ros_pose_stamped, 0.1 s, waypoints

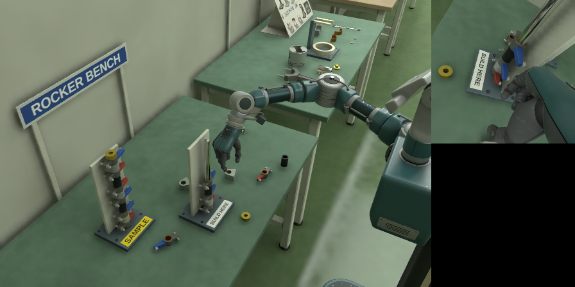R 591 19 866, -15 -3 -99, 26 96 -7, 29, tips 15 17 124, 15 77 125, 6 44 74, -10 40 66, -21 39 59. Base. Camera 96 978 1825, 39 -67 -63, -87 -50 0
pose: {position: {x: 0.5911, y: 0.0190, z: 0.8658}, orientation: {x: -0.133, y: -0.988, z: 0.025, w: 0.073}}
gripper: {position: 0.0288}
thumb: {thumb_x: 0.0155, thumb_y: 0.0165, thumb_z: 0.1244}
index: {index_x: 0.0152, index_y: 0.0769, index_z: 0.1255}
middle: {middle_x: 0.0058, middle_y: 0.0437, middle_z: 0.0744}
ring: {ring_x: -0.0098, ring_y: 0.0400, ring_z: 0.0657}
little: {little_x: -0.0215, little_y: 0.0390, little_z: 0.0593}
base: {forward: 0.0000, left: 0.0000, turn_left: 0.000}

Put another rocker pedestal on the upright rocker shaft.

pose: {position: {x: 0.6173, y: -0.0189, z: 0.8402}, orientation: {x: 0.138, y: -0.989, z: 0.060, w: -0.002}}
gripper: {position: 0.0289}
thumb: {thumb_x: 0.0155, thumb_y: 0.0170, thumb_z: 0.1244}
index: {index_x: 0.0156, index_y: 0.0768, index_z: 0.1250}
middle: {middle_x: 0.0058, middle_y: 0.0439, middle_z: 0.0738}
ring: {ring_x: -0.0098, ring_y: 0.0399, ring_z: 0.0657}
little: {little_x: -0.0211, little_y: 0.0391, little_z: 0.0580}
base: {forward: 0.0008, left: -0.0003, turn_left: 0.000}
